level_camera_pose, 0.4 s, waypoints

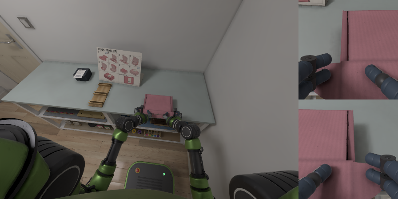R 159 686 370, 10 62 78, 99 -9 -6, 45, tips 0 -31 146, 12 31 147, -12 30 146. L -39 686 393, 9 62 78, 98 9 -18, 45, tips 0 31 146, 12 -30 146, -12 -31 146. Base. Head 7 54. Camera 1586, 0 81 58, 100 0 0
R540672342510562578599491494045t500500500i500500500m500500500 L490672348509562578598509482045t500500500i500500500m500500500 B500500500 E500500

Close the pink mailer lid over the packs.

R540676342490557582599517500045m500499500 L490676348528557578596483478045t500501500m500501500 E499500
